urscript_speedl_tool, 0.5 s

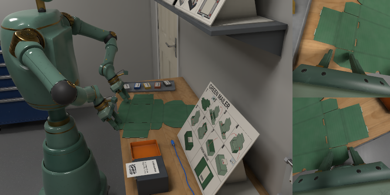R -179 715 1172, 52 86 1, -8 7 -99, 53. L -153 715 1467, 51 85 -11, -9 -8 -99, 53. Base. Camera 735, -2 44 90, 100 5 0

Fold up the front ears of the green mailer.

speedl(in_tool([-0.003, -0.004, 0.008, 0.00, 0.00, 0.00]), a=5) # right
rq_move(133) # right
speedl(in_tool([-0.003, 0.004, 0.006, 0.00, 0.00, 0.00]), a=5) # left
rq_move(131) # left
set_base([0.000, 0.000, 0.000])
